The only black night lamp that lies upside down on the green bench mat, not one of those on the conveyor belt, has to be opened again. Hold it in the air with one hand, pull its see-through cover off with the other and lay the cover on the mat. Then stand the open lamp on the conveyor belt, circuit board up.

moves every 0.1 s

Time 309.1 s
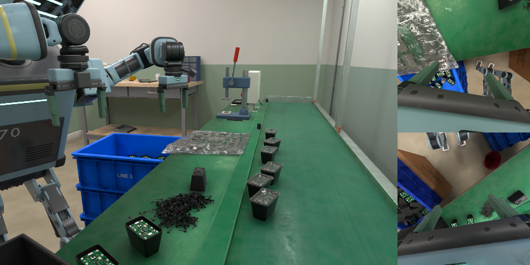C515 R423538419500600500565500576110e366495368 L476548507500600501435500424110e438496575

R500500500500500500464 L500500500500500500462
R501500500501501500500 L500502500499501501500
R503501500504502501500 L500505499497503501500
R505501500508504502500 L500510498494505503500
R508502500511505503500 L500514497492507504500
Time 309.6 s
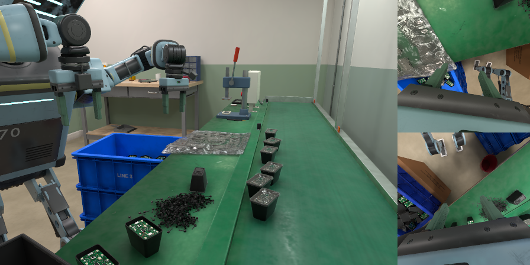C515 R425538419498600509569495573074e366497367 L475551507496600494431493428072e438498576

R511502499514507504500 L500518497490509505500
R511502499516508504500 L499520496488511506500
R511502499516508504500 L499520496488511506500
R512501500516508504500 L499519497488511506500
R513501500516508504500 L499519497488511506500
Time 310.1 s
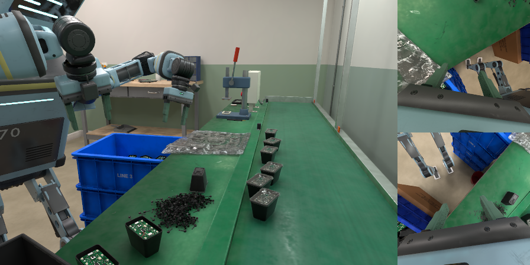C515 R431539419494592538579481558074e368507364 L475562505482595475420471448072e437504579

R512501499516508504500 L499520497488511506500
R512501499516508504500 L499520497488511506500
R512501499516508504500 L499518495489511506500
R513500499515508504500 L502516490492511503500
R513500499515508504500 L507513481496511500500
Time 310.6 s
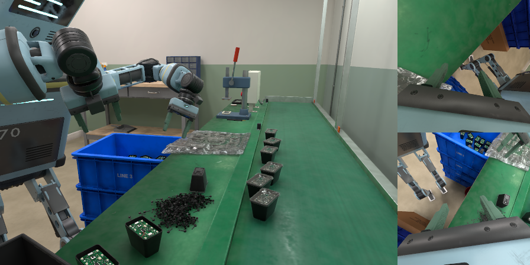C515 R438539418496576565589473538074e369517362 L475572501466587463415455473072e441511578

R513500499516508504500 L512508471501511496500
R513500498516508504500 L515505463505511492500
R513500498516508504500 L518504459507511489500
R513500499516508504500 L519503458508511488500e536550449
R513499498516508504500 L519502457508511488500
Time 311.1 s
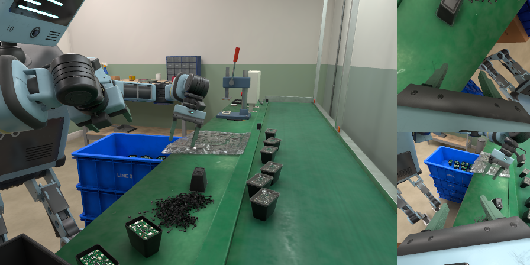C515 R446539418502552585595472515074e369527362 L484574480475595479405472489072e459538560

R513499497516508504500 L519501456508511489500
R514499497516508504500 L519502456508511489500e524512441
R514499498516508504500 L519502456508511488500e520495448
R513499498515508504500 L518502458507511488500e516485454
R512499497515508504500 L518501461507511489500e512484456
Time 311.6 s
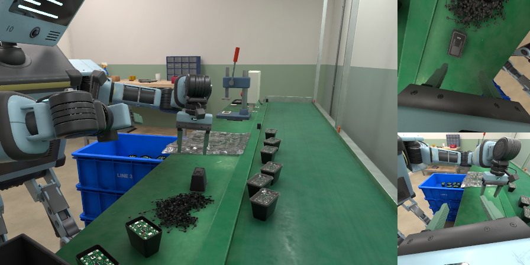C515 R453538416513526596597479493074e370537363 L494575456493600497400493507072e471542530

R510498497512506503500 L515501469505508492500e508490462
R507500498508504502500 L510501479503505495500e504496474
R504499500504502501500 L505501489502503497500e501497489
R502500500502501500500 L502500496e501495496
L501501499e500497501
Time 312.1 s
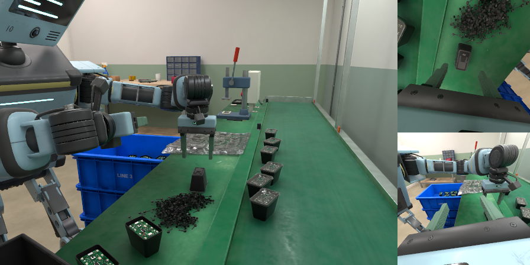C515 R456538415518515597597482485074e370541364 L498576448500600502401500514072e473538517

R500500500
hold
hold
hold
L500505499
L501512498499500499500
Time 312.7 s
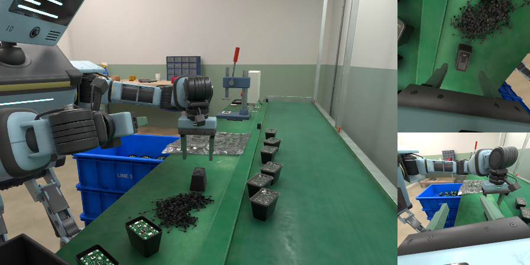C515 R456538415518515597597482485074e370541364 L498577447500600502401500514072e473538517

L502521497
L502527497499500500500
L502528497
L502526498499500500500
L501519499
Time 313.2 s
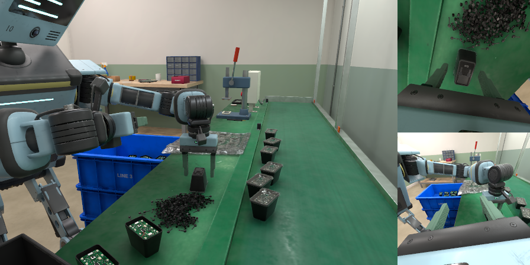C515 R456538415518515597597482485074e370541364 L499591446500600500401500514072e472544518

L500511499
L500505500
hold
hold
hold
L500500500500500500460
